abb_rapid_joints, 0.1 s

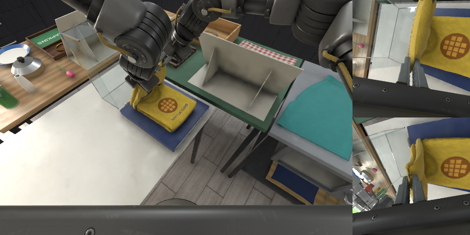R joints 102 7 -107 72 -45 18 18, 646 51 222, 16 51 -84, -50 -69 -52, 8. L joints 123 0 -125 117 -70 -10 -19, 542 126 222, 53 23 -82, -49 -70 -52, 7. Torso joints 735. Base. Head 0 56. Camera 122 0 619, 56 0 -83, 0 -100 0
T_ROB_R: MoveAbsJ [102.5,6.8,-107.2,71.9,-44.7,18.2,18.4], vmax, fine, tool0;
T_ROB_R: g_MoveTo 7.7;
T_ROB_L: MoveAbsJ [122.7,0.0,-125.4,117.0,-70.3,-10.2,-18.8], vmax, fine, tool0;
T_ROB_L: g_MoveTo 6.9;
Set_torso [735.0];
Set_base [0.0,0.0,0.0];
Set_head [-0.1,56.0];

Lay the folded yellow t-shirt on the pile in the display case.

T_ROB_R: MoveAbsJ [102.0,9.1,-107.3,75.5,-44.8,17.1,18.2], vmax, fine, tool0;
T_ROB_R: g_MoveTo 6.2;
T_ROB_L: MoveAbsJ [122.0,-2.2,-125.1,117.9,-69.7,-10.9,-15.6], vmax, fine, tool0;
T_ROB_L: g_MoveTo 6.0;
Set_torso [733.6];
Set_base [0.1,0.0,0.0];
Set_head [-0.2,55.9];
